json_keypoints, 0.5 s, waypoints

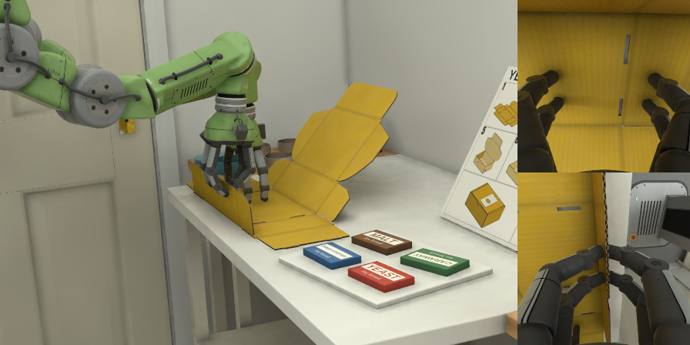R 452 -48 62, -13 0 -99, -99 -1 13, 0, tips 19 -5 144, 18 7 145, -18 8 145, -18 -4 143. L 534 90 19, 0 2 -100, -1 100 2, 104, tips 18 59 147, 18 -60 147, -18 -60 147, -18 59 147. Base. Camera 11 -1593 467, 30 92 -23, 94 -33 -7
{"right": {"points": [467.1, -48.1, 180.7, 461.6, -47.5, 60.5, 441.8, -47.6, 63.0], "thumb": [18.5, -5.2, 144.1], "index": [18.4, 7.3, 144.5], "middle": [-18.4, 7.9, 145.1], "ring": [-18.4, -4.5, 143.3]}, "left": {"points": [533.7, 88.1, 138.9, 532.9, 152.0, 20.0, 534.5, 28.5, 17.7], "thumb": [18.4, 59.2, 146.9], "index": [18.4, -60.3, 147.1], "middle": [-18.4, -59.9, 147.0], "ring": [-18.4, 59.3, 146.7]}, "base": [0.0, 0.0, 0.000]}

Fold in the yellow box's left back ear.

{"right": {"points": [465.9, -46.6, 175.3, 459.4, -46.2, 55.1, 439.5, -46.2, 57.8], "thumb": [18.5, 13.3, 133.4], "index": [18.4, -21.1, 127.0], "middle": [-18.4, -24.2, 123.1], "ring": [-18.4, 20.4, 127.6]}, "left": {"points": [557.1, 219.5, 182.3, 555.1, 270.1, 62.4, 560.4, 169.2, 62.2], "thumb": [18.4, 47.9, 146.9], "index": [18.4, -50.2, 145.9], "middle": [-18.4, -50.6, 147.0], "ring": [-18.4, 48.5, 146.7]}}
